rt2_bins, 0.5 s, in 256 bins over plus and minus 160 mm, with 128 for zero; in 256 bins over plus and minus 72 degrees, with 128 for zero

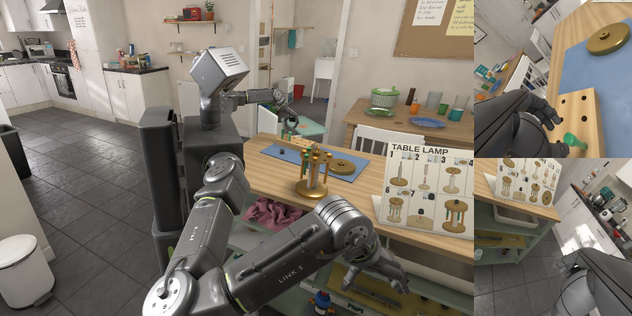R 313 -473 1024, 0 0 -100, 100 0 0, 81, tips 13 -10 103, 18 89 104, 3 90 105, -11 90 102, -24 88 86. L 534 578 951, 0 1 -100, -98 21 0, 25, tips 13 -20 105, 20 -58 105, 5 -58 105, -8 -34 55, -18 -33 50. Base. Camera 10 -772 1476, 14 88 -45, 99 -16 -1

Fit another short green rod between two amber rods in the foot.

0 128 128 128 128 128 128 0 128 128 128 128 128 128 128 128 128 128 128 128 128 128 128 129 127 112 128 128 128 181 128 127 128 128 128 128 128 129 128 128 128 128 128 128 128 128 128 128
